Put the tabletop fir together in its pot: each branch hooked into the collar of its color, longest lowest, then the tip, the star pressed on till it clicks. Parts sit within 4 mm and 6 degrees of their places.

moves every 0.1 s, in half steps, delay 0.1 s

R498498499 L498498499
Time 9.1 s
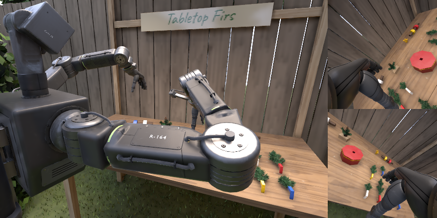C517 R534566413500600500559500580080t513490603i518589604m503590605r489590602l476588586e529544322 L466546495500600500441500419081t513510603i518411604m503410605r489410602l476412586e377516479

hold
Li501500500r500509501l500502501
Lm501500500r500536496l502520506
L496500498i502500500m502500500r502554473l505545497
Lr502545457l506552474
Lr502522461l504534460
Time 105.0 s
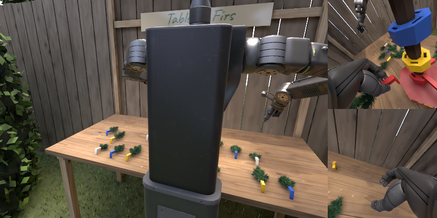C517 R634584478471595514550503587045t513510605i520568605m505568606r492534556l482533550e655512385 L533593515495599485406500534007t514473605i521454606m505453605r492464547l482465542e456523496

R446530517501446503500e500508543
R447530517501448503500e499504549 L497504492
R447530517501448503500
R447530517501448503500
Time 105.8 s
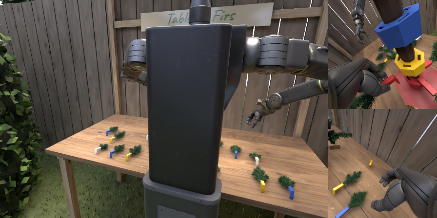C517 R618594483466594496499503600045t513510605i520568605m505568606r492534556l482533550e654514401 L533594513495599485406500534007t514473605i521454606m505453605r492464547l482465542e455523495

R443530518501446503500
R442530515501446503500
R442530515501446503500
R442530515501446503500
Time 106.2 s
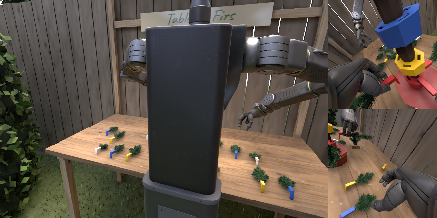C517 R610599486467594487470503595045t513510605i520568605m505568606r492534556l482533550e651520410 L533594513495599485406501534007t514473605i521454606m505453605r492464547l482465542e455523495

R444532516501448503500
R444532516501448503500 Lt500483494
R444532516501448503500
R444530516501446503500e452538569
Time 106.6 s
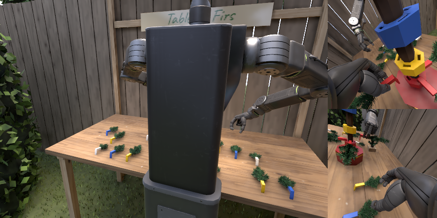C517 R600605488472593477441502581045t513510605i520568605m505568606r492534556l482533550e645528418 L533594513495599485406500534007t513473605i521454606m505453605r492464547l482465542e455523495

R444530516501446503500
R444530516501446503500
R444532516501448503500
R445532514499448502500
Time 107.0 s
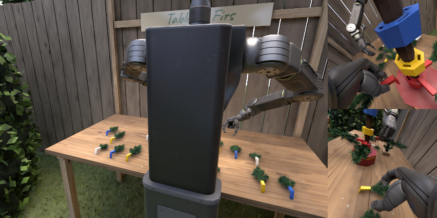C517 R593609491477593470423501563045t513510605i520568605m505568606r492534556l482533550e637533429 L533594513495599485406501534007t512473605i521454606m505452605r492464547l482465542e455523495

R447530513499450502500
R454526512500456500500
R462520508502464501500 Lt503483494
R474512505502476501500
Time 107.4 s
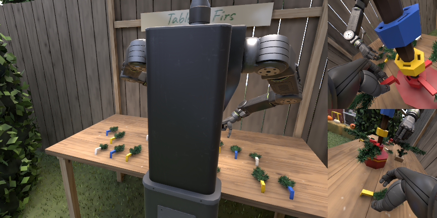C517 R586614493485592465409500541045t513510605i520568605m505568606r492534556l482533550e626538438 L532594513495599485406501534007t512473605i521454606m505452605r492464547l482465542e455523495

R487506501
hold
hold
hold
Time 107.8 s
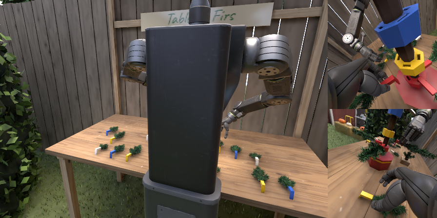C517 R583615493487593464406500534045t513510605i520568605m505568606r492534556l482533550e623539440 L532594513495599485406501534007t513473605i521454606m505453605r492464547l482465542e455523495

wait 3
R502498496
hold
hold
R501500498
L499498497
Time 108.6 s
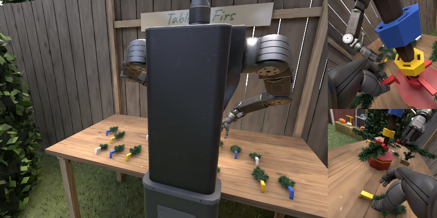C517 R584615493487593464406500534045t513510605i520568605m505568606r492534556l482533550e623539440 L532594513495599485406501534007t513473605i521454606m505453605r492464547l482465542e455523495

hold
hold
R495512491500490500500t500502499i500497500m500496499 L493498484504496495500
R490528487500482500500t500505499i500495500m500494499 L487498469508492490500
R485544483500474500500 L481496458512488487500
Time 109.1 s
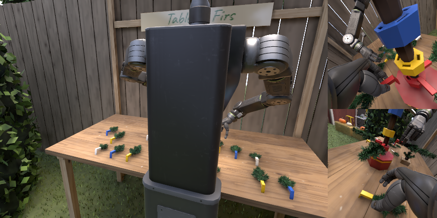C517 R584616493488593464405500532042t513512605i520567605m505566605r492534556l482533550e621540441 L532594512496599486406501534007t513473605i521454606m505453605r492464547l482465542e452523494

R483550482500472500500t499504500i500495500m500495500 L478496454512488486500
R487550479t500504500i500496500m500496500 L484500465509492489500
R491546479501488498500i500496500m500496500 L491508479
R495538481501494498500t500504500i500496500m500496500 L497514490503498497500
